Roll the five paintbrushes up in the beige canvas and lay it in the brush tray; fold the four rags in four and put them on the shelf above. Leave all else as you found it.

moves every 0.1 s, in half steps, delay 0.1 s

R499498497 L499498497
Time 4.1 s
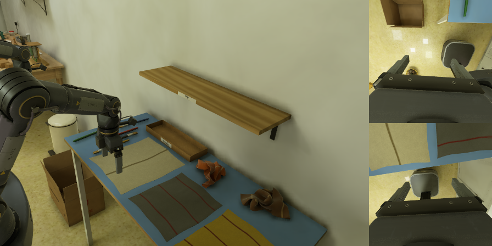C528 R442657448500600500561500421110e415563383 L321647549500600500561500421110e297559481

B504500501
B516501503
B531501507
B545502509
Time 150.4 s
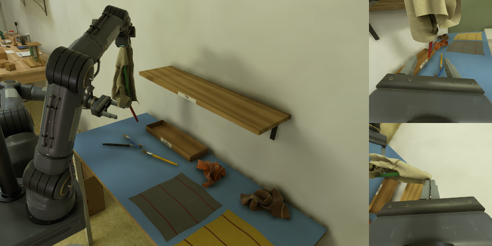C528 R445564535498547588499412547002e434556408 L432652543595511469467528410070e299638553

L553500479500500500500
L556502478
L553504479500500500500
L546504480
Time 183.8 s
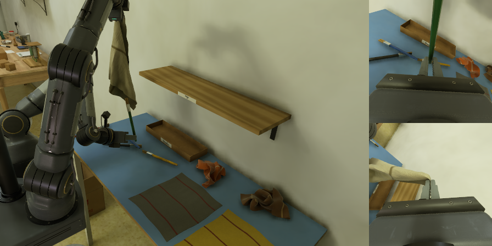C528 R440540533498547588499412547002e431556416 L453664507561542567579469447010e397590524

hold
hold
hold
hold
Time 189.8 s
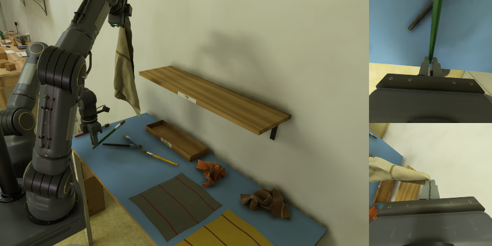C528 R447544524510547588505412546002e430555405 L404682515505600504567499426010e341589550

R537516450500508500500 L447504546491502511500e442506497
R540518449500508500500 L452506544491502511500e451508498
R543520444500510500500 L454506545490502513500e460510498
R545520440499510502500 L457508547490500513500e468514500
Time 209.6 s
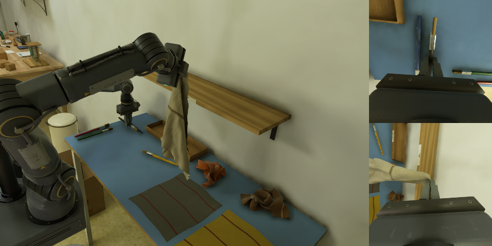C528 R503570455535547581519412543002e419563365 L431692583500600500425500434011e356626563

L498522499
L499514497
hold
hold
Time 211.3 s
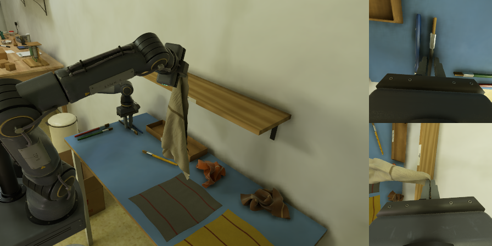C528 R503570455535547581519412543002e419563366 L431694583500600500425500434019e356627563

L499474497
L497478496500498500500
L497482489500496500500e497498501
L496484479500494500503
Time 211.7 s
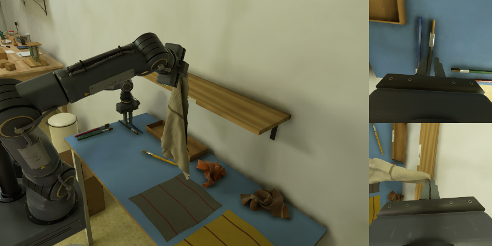C528 R503570455535547581519412543002e419563366 L431689583500600500426500433019e355624562

L493488468500494500500
L493488459500492500505
L493488450500492500500
L495488444500494500500
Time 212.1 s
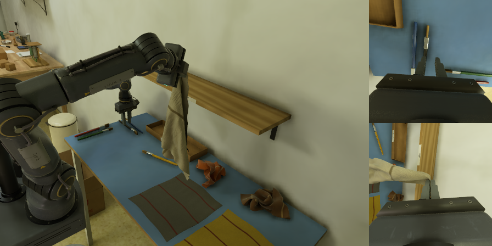C528 R503570455535547581519412543002e419562365 L430686577500600500429500430024e353622563

L497488441500494500500
L500492438500492500503e501492498
L505492438500492500500e505498498
L509494439497494501500
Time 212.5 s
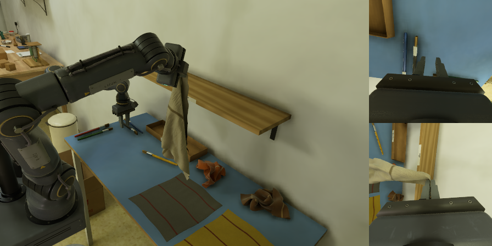C528 R503570455535547581519412543002e419562365 L430684565500600501433501426027e351618562

L513494443497494501500
L520496447500492500500
L530498450500492500500
L541500452500494500500e548508492
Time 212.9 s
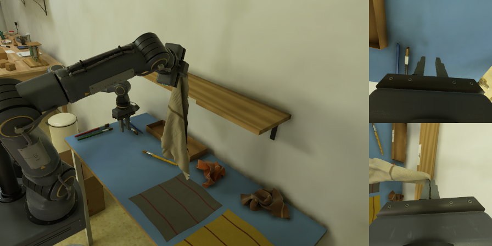C528 R503570455535547581519412543002e419563366 L433684553500600500437500422027e355617561

L554502448500494500500
L568502440500494500500
L577504436500494500500e586512473
L581506433500492500500e590516466
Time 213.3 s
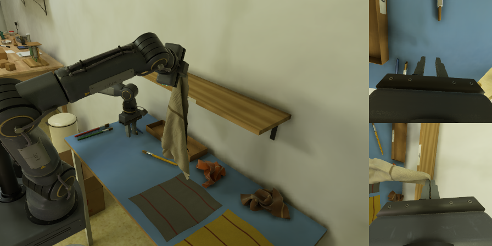C528 R503570455535547581519412543002e419563366 L442684543500600500440500420027e368618558

L585508431500492500500e592518458
L585508431501494498500e589516451
L581510438501494498500e585514447
L572512446501492498500e572518449
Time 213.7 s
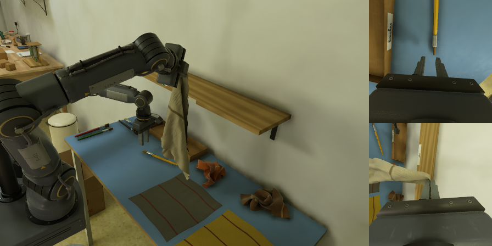C528 R503570455535547581519412543002e419563365 L463686527499600500445500417027e388622549

L564512451499492497500
L552512460498494499500
L533510475500494500500
L516512488501494498500
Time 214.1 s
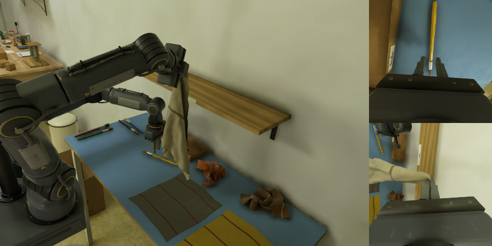C528 R503570455535547581519412543002e419563365 L477689517500600500449500414027e402625539

L505514496
L501516498
L498520499
L497520501
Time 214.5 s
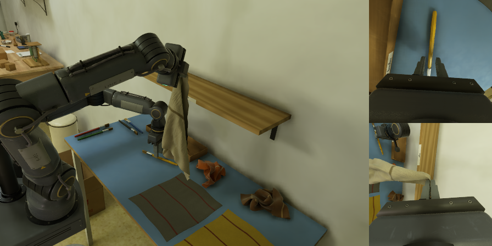C528 R503570455535547581519412543002e419563365 L479692515500600500452500412027e404626537

L497520501
L497516501
L497512501
L497506501
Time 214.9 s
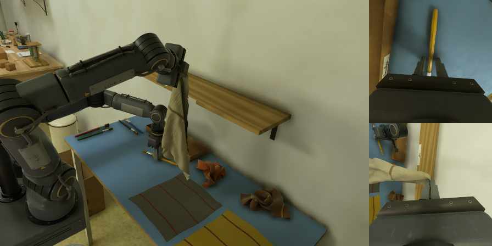C528 R503570455535547581519412543002e419563365 L479696515500600500452500412027e404628537

hold
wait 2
L498498499500500500473
hold
hold
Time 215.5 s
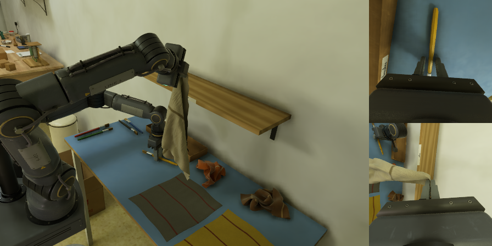C528 R503570455535547581519412543002e419563365 L479697515500600500452500412027e404629537

hold
hold
hold
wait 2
L496476500e499498502
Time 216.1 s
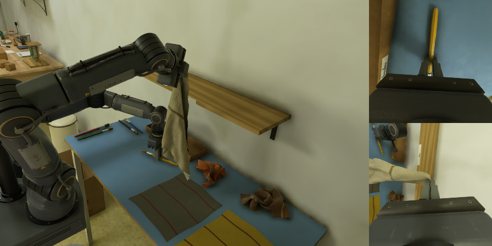C528 R503570455535547581519412543002e419563365 L479698515500600500452500412011e404629537

L494458499
L494456499
L491464495
L484474500500504500500
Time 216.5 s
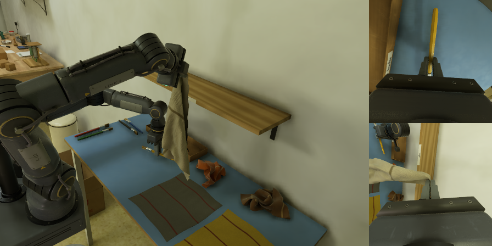C528 R503570455535547581519412543002e419563365 L479690515500600500452500412011e404626537

L472482509500510500500
L452488524500512500500
L437490534500510500500
L425490543500510500500e434492552
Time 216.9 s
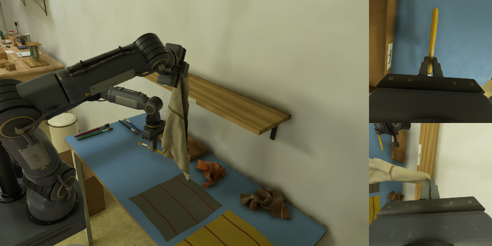C528 R503570455535547581519412543002e419563365 L472687518500600501446501416011e399623541

L416490551499512502500e421492554
L415494558499512502500e417490550
L416496560500510500500e415492544
L419496562500510500500
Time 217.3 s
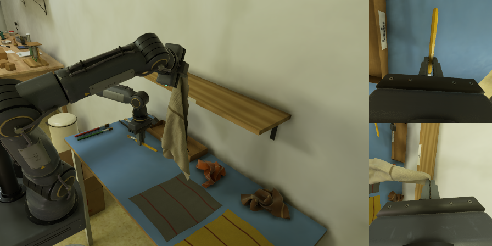C528 R503570455535547581519412543002e419563365 L454686529500600500439500421011e383620552

L428496563499512502500
L435498571499510502500e427494523
L441500577500508500500e431502521
L445504586500508500500e433506517
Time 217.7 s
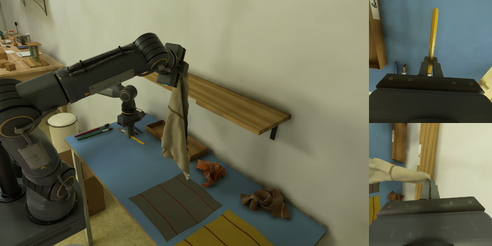C528 R503570455535547581519412543002e419563366 L440685543500600500434500425011e365618559

L444506595500508500500e438506513
L448508597500506500500e444508510
L453508595502506501500e455508507
L459510589502508501500e465512505
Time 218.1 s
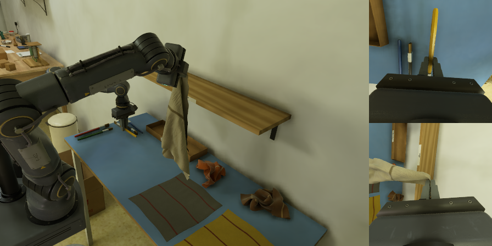C528 R503570455535547581519412543002e419563366 L429687563500600499430500429011e352620562

L466512577502508501500e475514504
L476512555501506498500
L484512537501506498500
L490514517
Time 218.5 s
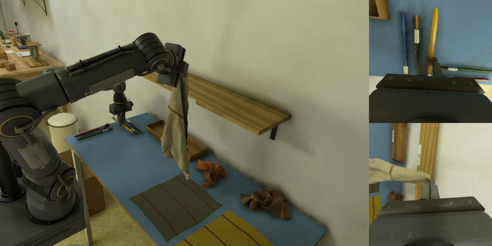C528 R503570455535547581519412543002e419563366 L423690578500600500426500433011e346622563

L497514505502502501500
L499518497
L499520497
L498522499
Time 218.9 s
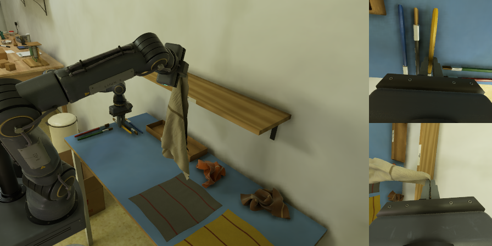C528 R503570455535547581519412543002e419563366 L422693580500600500425500434011e346624564

L500522500
L499514497
hold
L498498499
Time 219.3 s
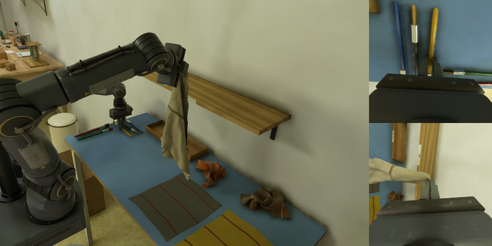C528 R503570455535547581519412543002e419563366 L422697579500600500425500434011e346626564

hold
L500498500500500500510
L499498497500500500508
hold
L498498499
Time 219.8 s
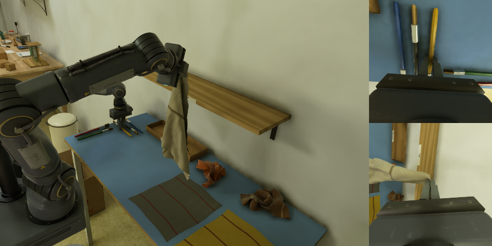C528 R503570455535547581519412543002e419563366 L422697579500600500425500434014e346626564

hold
hold
hold
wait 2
L498480499
